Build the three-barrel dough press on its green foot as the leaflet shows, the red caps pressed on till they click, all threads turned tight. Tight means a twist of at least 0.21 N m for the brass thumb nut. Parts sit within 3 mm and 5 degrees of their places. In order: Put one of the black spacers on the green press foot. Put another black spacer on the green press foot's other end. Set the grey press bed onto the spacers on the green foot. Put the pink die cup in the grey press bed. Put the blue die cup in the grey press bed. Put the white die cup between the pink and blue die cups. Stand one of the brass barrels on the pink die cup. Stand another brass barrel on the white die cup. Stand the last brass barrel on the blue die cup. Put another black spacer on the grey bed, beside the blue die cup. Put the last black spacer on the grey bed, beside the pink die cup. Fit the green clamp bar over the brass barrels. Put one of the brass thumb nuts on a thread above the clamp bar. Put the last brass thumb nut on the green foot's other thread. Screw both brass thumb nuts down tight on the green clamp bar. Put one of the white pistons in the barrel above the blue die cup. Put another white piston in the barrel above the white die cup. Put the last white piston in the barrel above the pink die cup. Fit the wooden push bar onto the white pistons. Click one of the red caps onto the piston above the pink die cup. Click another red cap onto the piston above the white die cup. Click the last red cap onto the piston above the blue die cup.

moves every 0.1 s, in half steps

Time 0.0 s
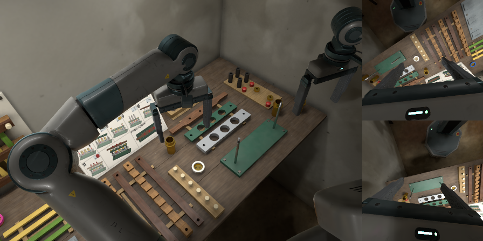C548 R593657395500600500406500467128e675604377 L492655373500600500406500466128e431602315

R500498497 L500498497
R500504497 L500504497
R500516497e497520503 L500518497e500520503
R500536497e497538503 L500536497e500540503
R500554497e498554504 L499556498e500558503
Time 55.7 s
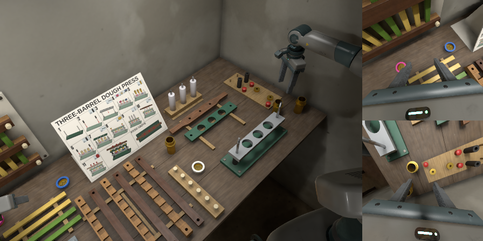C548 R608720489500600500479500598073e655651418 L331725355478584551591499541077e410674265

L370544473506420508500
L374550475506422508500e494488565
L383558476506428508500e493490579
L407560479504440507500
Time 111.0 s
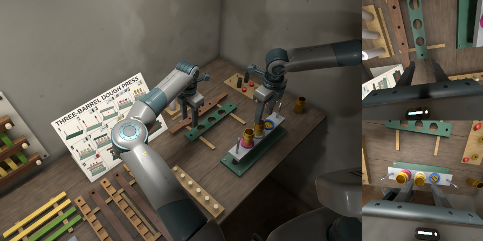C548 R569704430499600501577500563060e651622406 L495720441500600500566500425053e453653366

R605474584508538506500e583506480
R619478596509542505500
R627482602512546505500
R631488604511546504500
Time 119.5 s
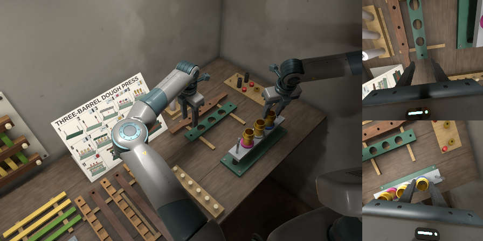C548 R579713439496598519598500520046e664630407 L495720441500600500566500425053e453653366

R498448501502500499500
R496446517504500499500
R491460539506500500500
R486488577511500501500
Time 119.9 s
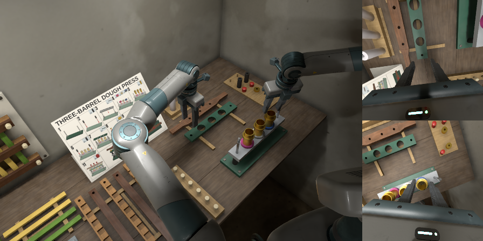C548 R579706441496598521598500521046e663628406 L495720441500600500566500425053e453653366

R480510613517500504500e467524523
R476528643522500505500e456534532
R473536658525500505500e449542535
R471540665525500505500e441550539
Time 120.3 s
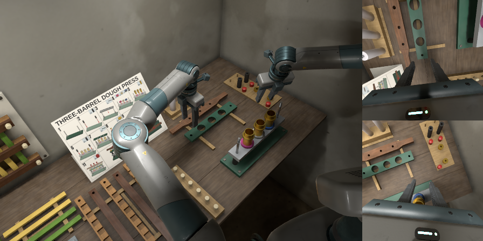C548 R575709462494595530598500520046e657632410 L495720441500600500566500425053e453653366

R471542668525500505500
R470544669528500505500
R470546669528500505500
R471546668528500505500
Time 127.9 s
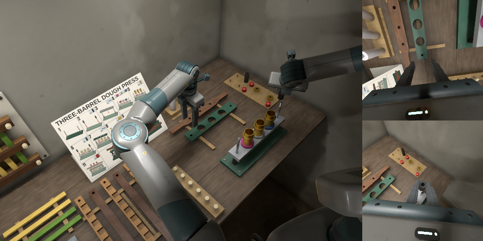C548 R592694456519580557595500469022e660617401 L495720441500600500566500425053e453653366

R499498490
R501500486
R501500483
R501500483
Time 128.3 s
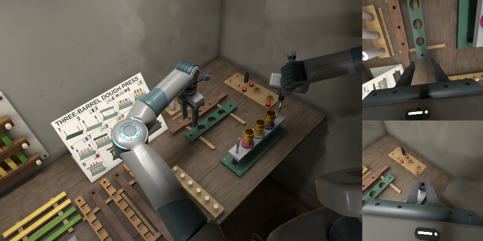C548 R592694454519580557595500469022e660617401 L495720441500600500566500425053e453653366

R501500483
R501500483
R500504484
R500506487
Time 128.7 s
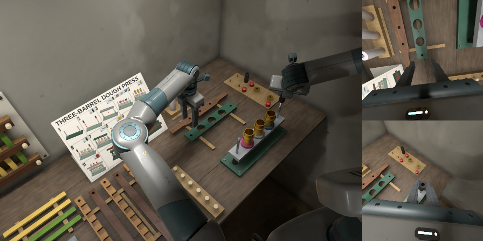C548 R592695452519580557595500469022e660617400 L495720441500600500566500425053e453653366

R501510492
R500512494
R500512497
R500514497
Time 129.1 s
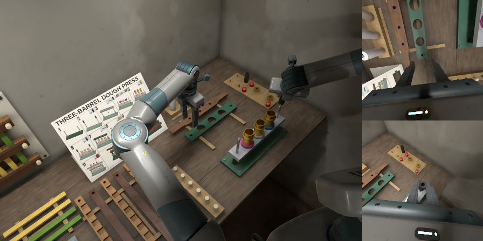C548 R592697451519580557595500469022e660618401 L495720441500600500566500425053e453653366

R500514497
R500514497
R500512497
R500512497
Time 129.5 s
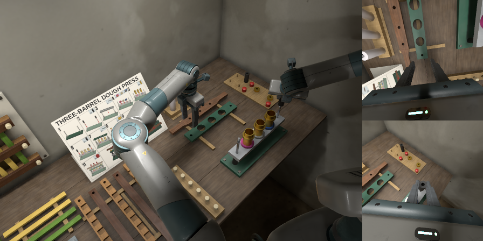C548 R592700451519580557595500469022e660619402 L495720441500600500566500425053e453653366

R500512497
R502514499e492504506
R500514500
R499514498
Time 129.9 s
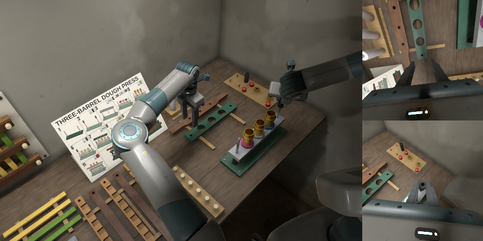C548 R592702451519580557595500469022e659619403 L495720441500600500566500425053e453653366

R500512497
R500510497
hold
hold
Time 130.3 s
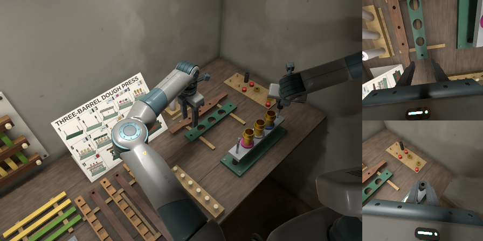C548 R592704451519580557595500469022e659620403 L495720441500600500566500425053e453653366

hold
hold
R500520497
R500542497
R500564497
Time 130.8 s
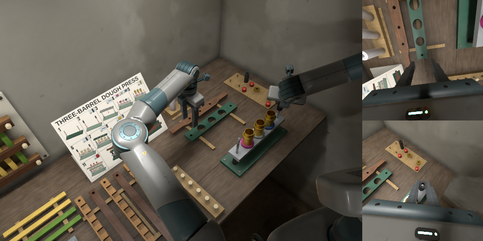C548 R592708451519580557595500469022e658622404 L495720441500600500566500425053e453653366

R500574497
R500568497e484536524
R500556497
R500534497
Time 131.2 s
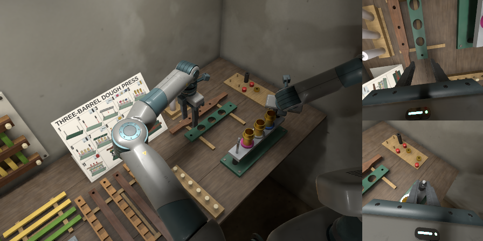C548 R592718451519580557595500469022e656627408 L495720441500600500566500425053e453653366

R500518497
hold
hold
hold
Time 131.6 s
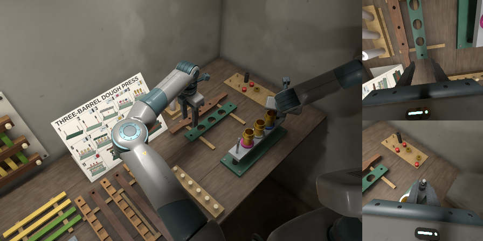C548 R592719451519580558595500469022e656628409 L495720441500600500566500425053e453653366

R500504497500500500524
hold
hold
R500494497
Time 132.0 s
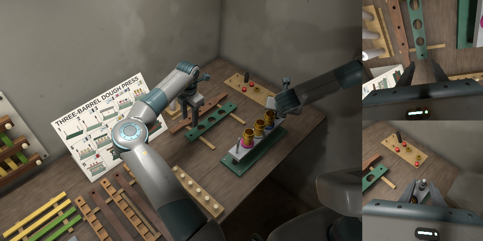C548 R592720451519580557595500468046e656629409 L495720441500600500566500425053e453653366

R500470497
R500442500
R498420504502498499500
R497418513e512464477
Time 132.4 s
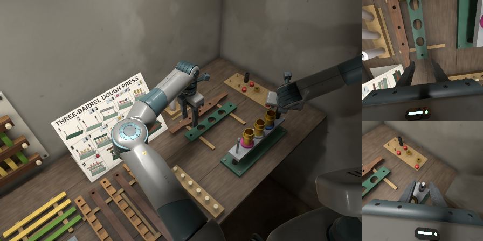C548 R592712452519579558595500469046e657626407 L495720441500600500566500425053e453653366

R493432535502492499500e507476484
R487452563503488500500e500492494
R480476600504482499500e496516511
R476498630507478499500e491534523
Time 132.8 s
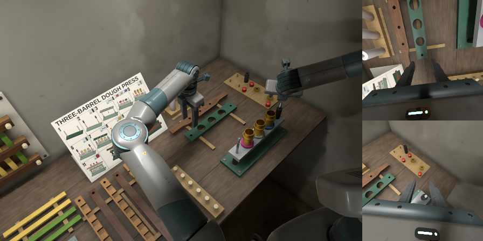C548 R590705462515579560597500475046e658623405 L495720441500600500566500425053e453653366

R472516647509474498500e481550534
R471528655510472499500e477560538
R469538656510472499500e471566540
R469544656510472499500e467572541
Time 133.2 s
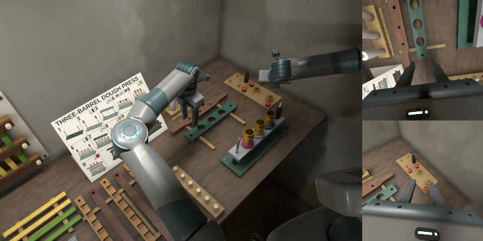C548 R585710487507577564599500489046e655631410 L495720441500600500566500425053e453653366

R469548656511472501500e462578542
R468550655511472501500e454582541
R470552653511472501500e447588542
R468554652511472501500e437594540
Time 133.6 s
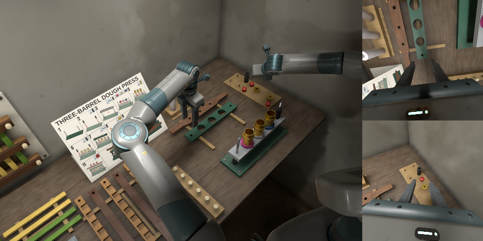C548 R580718512497574567600500504046e649642416 L495720441500600500566500425053e453653366

R469554646511472501500
R471554637511474501500
R476550614510480502500
R481544586507484502500
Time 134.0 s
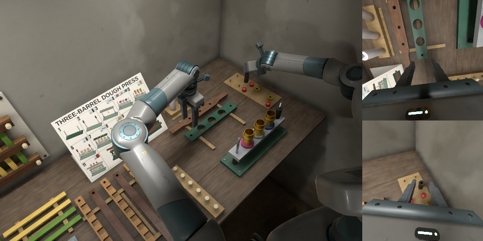C548 R575727533488571569598500517046e638657421 L495720441500600500566500425053e453653366

R488530552
hold
hold
hold
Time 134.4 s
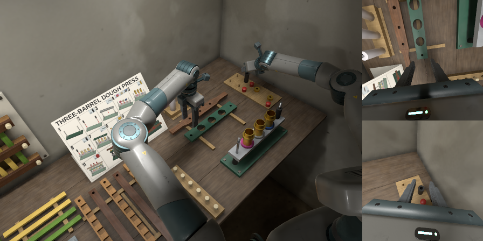C548 R574729538485570570598500521046e633664423 L495720441500600500566500425053e453653366

hold
hold
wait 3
R500496494
hold
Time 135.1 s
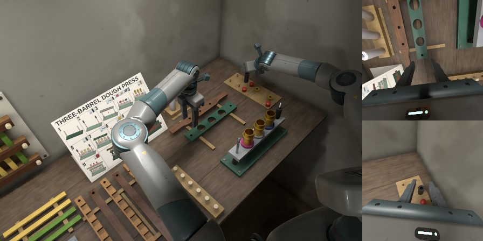C548 R574730538485570570598500521046e633664423 L495720441500600500566500425053e453653366

hold
hold
R499520496
R499542496
R499558496
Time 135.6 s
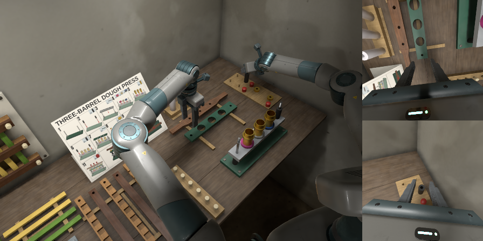C548 R574732538485570570598500521046e633666423 L495720441500600500566500425053e453653366

R500556497
R500540497
hold
hold
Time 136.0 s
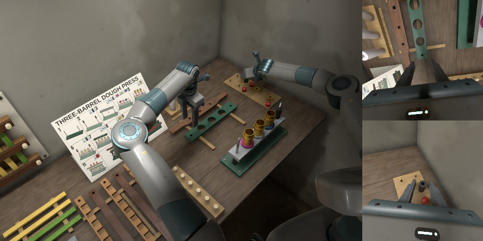C548 R574740538485570570598500521046e632670423 L495720441500600500566500425053e453653366

hold
hold
R499498496502500499460
R499500496502500499460
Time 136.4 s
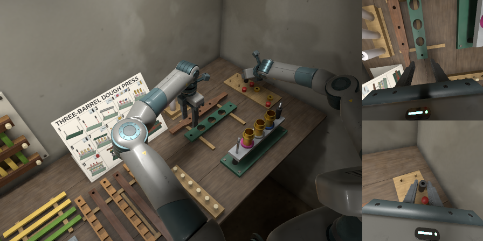C548 R574740538485570570598500521022e632670423 L495720441500600500566500425053e453653366

R499498496500500500469
hold
R500496497
R502490496
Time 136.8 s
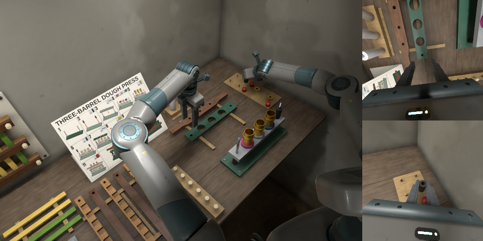C548 R573740538485570570598500521022e632670423 L495720441500600500566500425053e453653366

R502466496
R502442496
R499426490
R497426481e505452493
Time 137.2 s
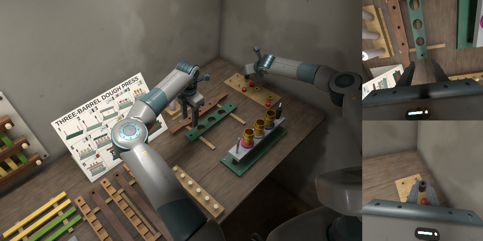C548 R573732538485570570598500521022e633667423 L495720441500600500566500425053e453653366

R490436454500502500500e519444492
R481444425500504500500e528430487
R473448390500506500500
R467448364500508500500
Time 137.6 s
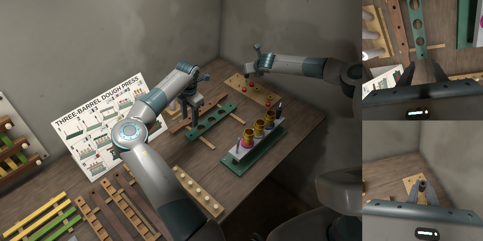C548 R570723526487569571598500518022e638655421 L495720441500600500566500425053e453653366

R462450349500510500500
R461452342500510500500
R460454340499510498500e506432476
R460454340499510498500e494432477
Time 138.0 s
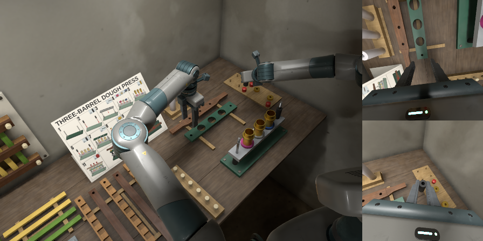C548 R564716502490569572599500513022e643643417 L495720441500600500566500425053e453653366

R459454339497510500500e484434477
R459454339497510500500e475436477
R459454339497510500500e465440477
R460456340499510498500e457442476
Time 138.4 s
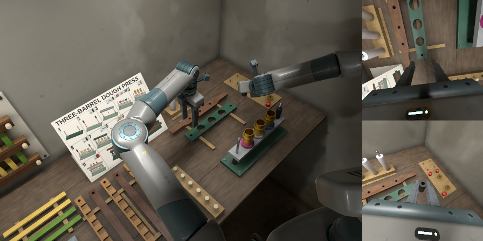C548 R558709477494569572600500508022e641632413 L495720441500600500566500425053e453653366

R460456340499510498500e447442474
R460456340499510498500e440442472
R459456339499510498500e430442470
R459456339499510498500e424442465
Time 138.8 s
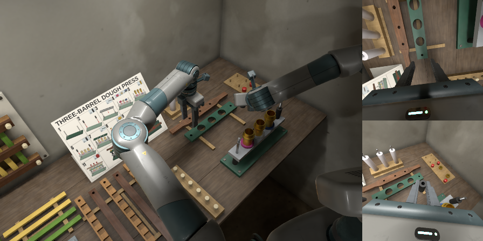C548 R552702452498569572600500503022e633622408 L495720441500600500566500425053e453653366

R460458338500510500500e416442459
R460460338499510498500e410444455
R461464342499510498500e406448451
R462468349499508498500e407454448
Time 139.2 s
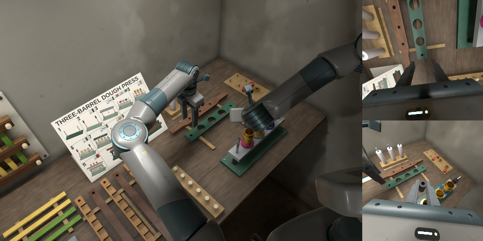C548 R545696427502569572600500498022e619612401 L495720441500600500566500425053e453653366

R467478371499508498500e415466454
R476488397e431478464
R486496433
R495500465498502501500
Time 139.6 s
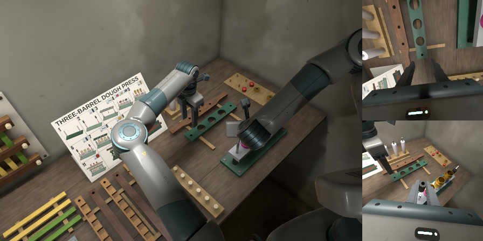C548 R542694411504569572600499495022e608607394 L495720441500600500566500425053e453653366

hold
hold
hold
hold
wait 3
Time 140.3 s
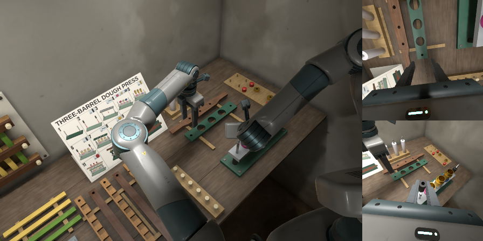C548 R541694410504570572600500495022e607607394 L495720441500600500566500425053e453653366

R503498500
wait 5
R502498496
R501498492
R501500486
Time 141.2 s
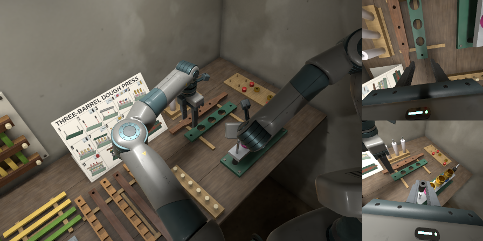C548 R541694410504570572600500495022e607607394 L495720441500600500566500425053e453653366

R500500484
R501500483
R501500483
R503502485
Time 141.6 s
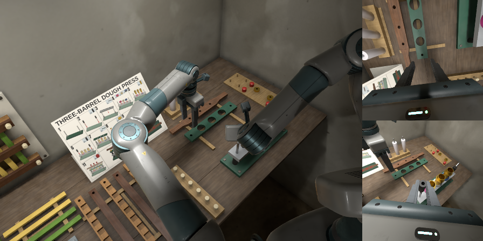C548 R541694408504570572600500495022e605606393 L495720441500600500566500425053e453653366

R501504486
R502508490
R502510493
R502512496
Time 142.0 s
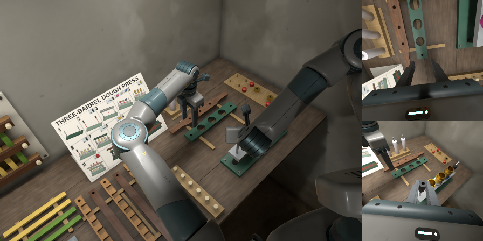C548 R541696406504570572600500495022e604607393 L495720441500600500566500425053e453653366

R502514499
R502514499
R502514499
R503514497
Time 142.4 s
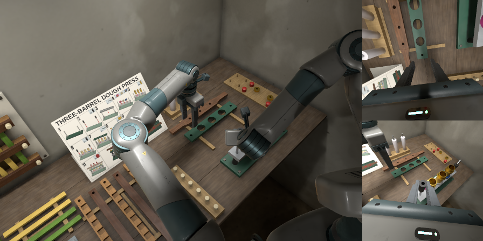C548 R541698406504570572600500495022e603608393 L495720441500600500566500425053e453653366

R503512497
R503512497
R502512499
R502514499
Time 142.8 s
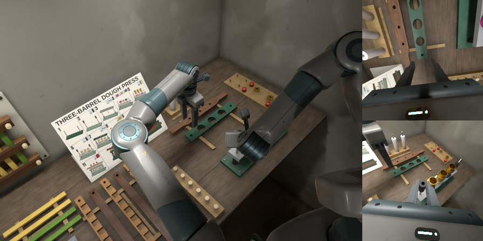C548 R541700406504570572600500495022e602609394 L495720441500600500566500425053e453653366

R502514499
R503514497
R503514497
R503510497
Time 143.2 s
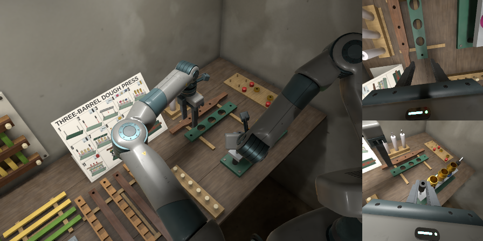C548 R541703406504570572600500495022e600611395 L495720441500600500566500425053e453653366

R502506499
hold
hold
hold
R503520497e488510505
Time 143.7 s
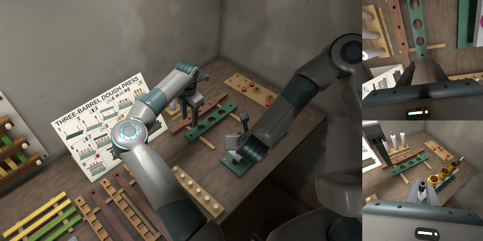C548 R541704406504570572600500495022e600611395 L495720441500600500566500425053e453653366

R503542497e476524509
R503564497e466538515
R502572499
R502568499
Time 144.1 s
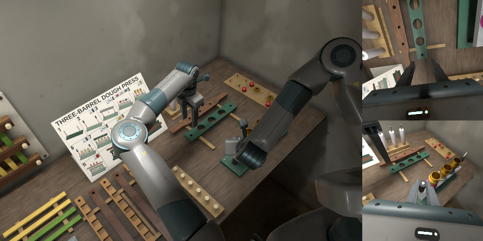C548 R541712406504570572600500494022e595616397 L495720441500600500566500425053e453653366

R502558499
R503536497
R503518497
hold
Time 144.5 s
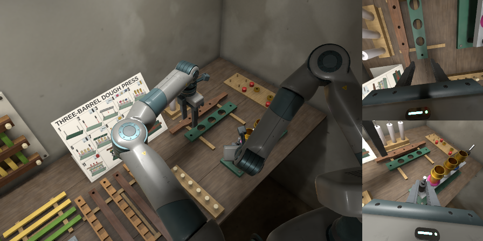C548 R541719406504570572600500495022e592621399 L495720441500600500566500425053e453653366

hold
hold
R502502499500500500517 L523512518500500500523
L546530537
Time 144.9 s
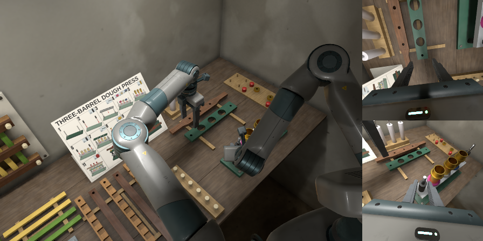C548 R541720406504569572600500495039e592621399 L496721442500600500566500425076e454653367

L575550562
R504492499 L595566579
R504466499 L606576589
R503438497e530460486 L606578589
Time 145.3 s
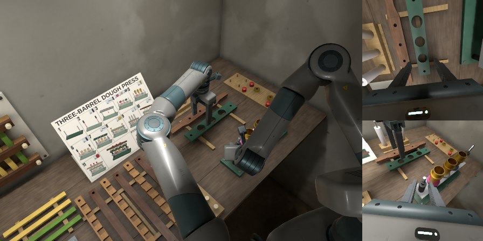C548 R541718407504570572600500495039e592620399 L510731455500600499566499425076e469660377

R505420493e541450481 L590572573
R509416482497500500500e546448480 L569562554
R523412459490500501500e560444478 L543540532
R537404435484500500500 L521520516
